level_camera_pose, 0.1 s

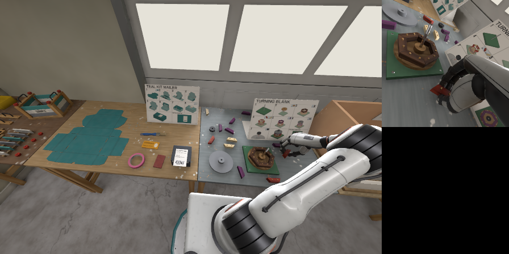R 624 745 424, -2 100 2, -69 -2 73, 17, tips 21 48 176, 33 87 177, 8 87 177, -14 61 80, -31 60 72. Base. Camera 799, 0 76 65, 100 0 0
R656686356498600502431498573017t500500500i500500500m500500500r500500500l500500500 B500500500

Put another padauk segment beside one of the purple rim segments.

R656690356496600504431494573003t501511497i500494498m500495498l501500500
